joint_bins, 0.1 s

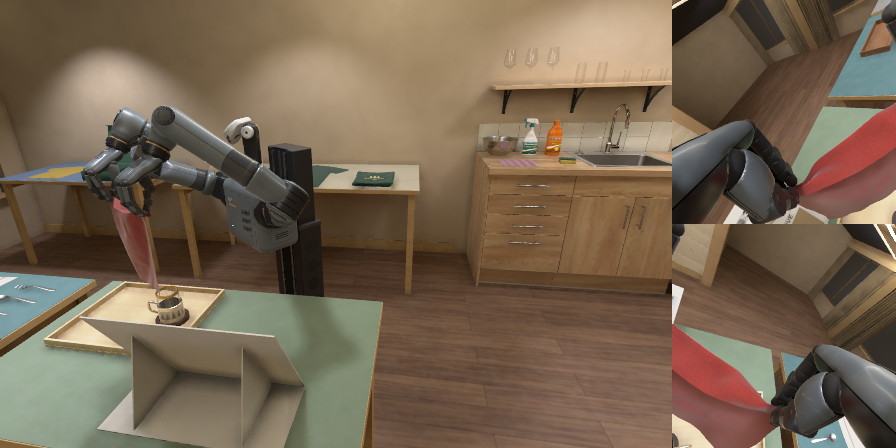R joints 108 38 -54 92 78 -102 67, 548 56 409, 1 -1 -100, 99 12 1, 0, tips 16 34 125, 24 48 124, 6 49 126, -13 47 121. L joints 98 88 -51 91 -91 98 -147, 520 268 414, 2 0 -100, -99 -12 -2, 0, tips 17 -30 123, 23 -45 123, 6 -46 124, -13 -48 121. Torso joints 531. Base. Camera 719 1278 704, -59 -72 -36, -76 65 -3

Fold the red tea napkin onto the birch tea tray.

128 128 128 128 128 128 129 0 128 128 128 128 128 128 128 128 128 128 128 128 128 129 128 129 128 128 128 0 128 128 128 128 128 128 128 128 128 128 128 128 128 140 128 119
